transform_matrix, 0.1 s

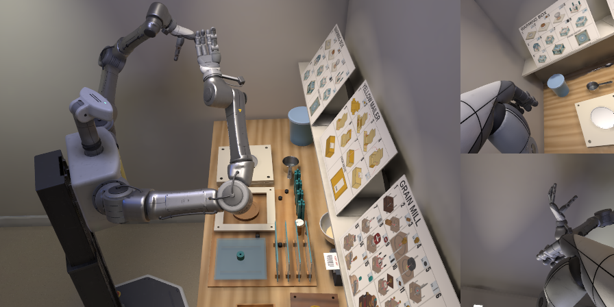R 533 20 825, 18 41 89, -1 91 -42, 104, tips 9 -10 133, 25 112 135, 7 113 135, -11 113 131. L 543 409 564, 0 0 -100, -100 0 0, 104, tips 9 10 133, 25 -112 135, 6 -113 135, -11 -113 131. Base. Camera 133 -1331 1432, 24 74 -63, 93 -35 -6
right matrix: 0.984 -0.015 0.179 0.533 -0.062 0.908 0.414 0.020 -0.168 -0.418 0.892 0.825; gripper: 0.104; thumb: 0.009 -0.010 0.133; index: 0.025 0.112 0.135; middle: 0.007 0.113 0.135; ring: -0.011 0.113 0.131
left matrix: 0.000 -1.000 -0.003 0.543 -1.000 0.000 -0.002 0.409 0.002 0.003 -1.000 0.564; gripper: 0.104; thumb: 0.009 0.010 0.133; index: 0.025 -0.112 0.135; middle: 0.006 -0.113 0.135; ring: -0.011 -0.113 0.131
base: 0.000 0.000 0.000

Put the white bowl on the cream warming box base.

right matrix: 0.964 -0.055 0.259 0.546 -0.047 0.926 0.374 0.012 -0.261 -0.372 0.891 0.827
left matrix: 0.000 -1.000 -0.002 0.543 -1.000 0.000 -0.001 0.409 0.001 0.002 -1.000 0.564
